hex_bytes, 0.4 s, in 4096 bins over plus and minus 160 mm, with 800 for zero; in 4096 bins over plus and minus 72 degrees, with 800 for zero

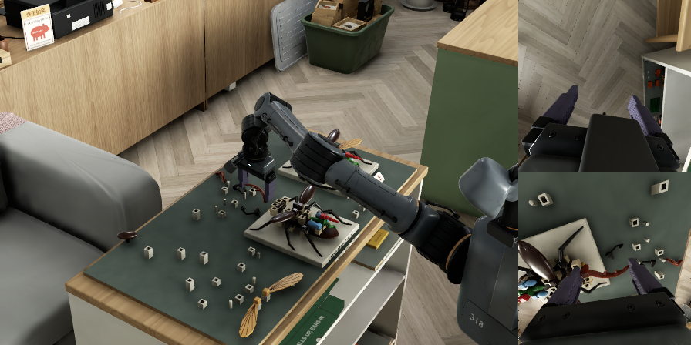R 15 1145 1717, 4 99 16, -77 -7 63, 82. L 196 1404 930, 0 100 0, -55 0 84, 94. Base. Camera 2110, 1 54 84, 100 -2 0

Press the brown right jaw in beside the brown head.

66077F8B883277973739A800800800800800800000800800800
